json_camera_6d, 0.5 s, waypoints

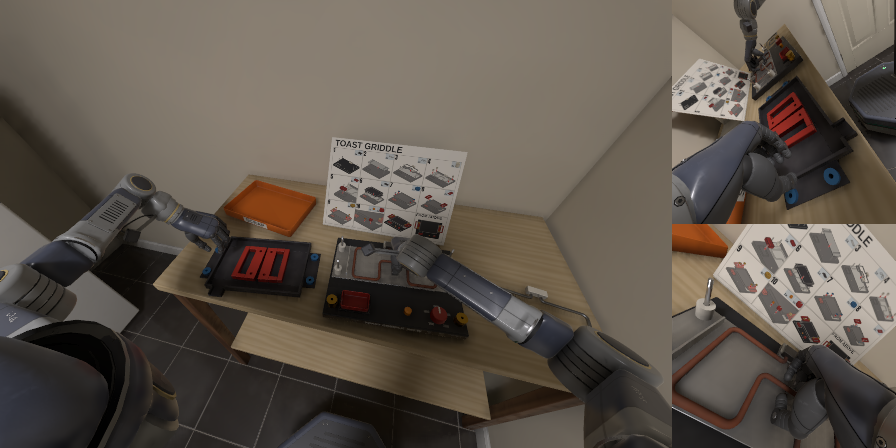R 173 120 718, 1 68 74, 16 -73 67, 10, tips 17 29 107, 18 65 108, 6 44 74, -10 40 66, -21 39 59. L -360 72 711, 1 65 76, -100 -1 2, 21, tips 15 -29 124, 21 -65 126, 4 -65 126, -12 -66 122, -28 -67 109. Base. Camera 627, 0 -70 -71
{"right": {"position": [0.173, 0.120, 0.718], "rotation": [-0.987, -0.114, 0.112, 0.160, -0.728, 0.667], "gripper": 0.010, "thumb": [0.017, 0.029, 0.107], "index": [0.018, 0.065, 0.108], "middle": [0.006, 0.044, 0.074], "ring": [-0.010, 0.040, 0.066], "little": [-0.021, 0.039, 0.059]}, "left": {"position": [-0.360, 0.072, 0.711], "rotation": [-0.020, 0.758, -0.652, -1.000, -0.008, 0.021], "gripper": 0.021, "thumb": [0.015, -0.029, 0.124], "index": [0.021, -0.065, 0.126], "middle": [0.004, -0.065, 0.126], "ring": [-0.012, -0.066, 0.122], "little": [-0.028, -0.067, 0.109]}, "base": [0.000, 0.000, 0.000]}

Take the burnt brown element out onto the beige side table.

{"right": {"position": [0.173, 0.122, 0.721], "rotation": [-0.987, -0.113, 0.113, 0.160, -0.727, 0.668], "gripper": 0.003, "thumb": [0.017, 0.034, 0.106], "index": [0.018, 0.060, 0.108], "middle": [0.006, 0.044, 0.074], "ring": [-0.010, 0.040, 0.067], "little": [-0.021, 0.039, 0.059]}, "left": {"position": [-0.360, 0.072, 0.711], "rotation": [-0.020, 0.758, -0.652, -1.000, -0.007, 0.022], "gripper": 0.022, "thumb": [0.015, -0.029, 0.124], "index": [0.021, -0.066, 0.126], "middle": [0.004, -0.066, 0.126], "ring": [-0.012, -0.066, 0.122], "little": [-0.028, -0.067, 0.109]}, "base": [0.000, 0.000, 0.000]}
